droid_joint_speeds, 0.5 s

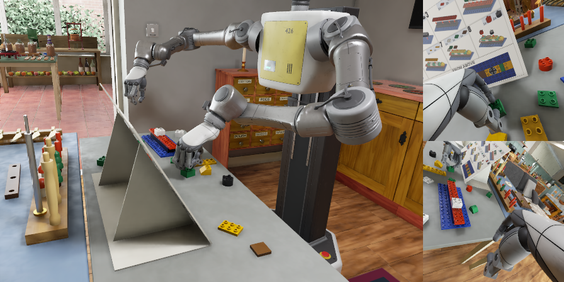R joints 26 84 -37 124 75 -46 7, 549 -379 114, 0 0 -100, 77 64 0, 15, tips 16 28 122, 17 73 124, 7 47 80, -11 44 71. L joints 47 49 -76 123 18 -78 102, 574 110 23, 2 -15 -99, -99 -15 0, 7, tips 17 -34 122, 18 -66 124, 7 -47 78, -11 -44 69. Torso joints 669. Base. Camera 985 863 414, -52 -79 -33, -85 53 5

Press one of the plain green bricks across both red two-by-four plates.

[0.00, 0.00, 0.00, 0.00, 0.00, 0.00, 0.00, 0.85, 0.000, 0.000, 0.000, 0.000, 0.000, 0.000, 0.000, 0.000, 0.000, 0.000, 0.000, 0.000, 0.13, -0.06, 0.01, 0.08, 0.11, -0.14, 0.01, 1.00, -0.002, 0.010, 0.005, -0.001, -0.010, 0.007, 0.000, 0.000, -0.008, 0.000, -0.002, -0.009, 0.002, 0.000, 0.000, 0.000]
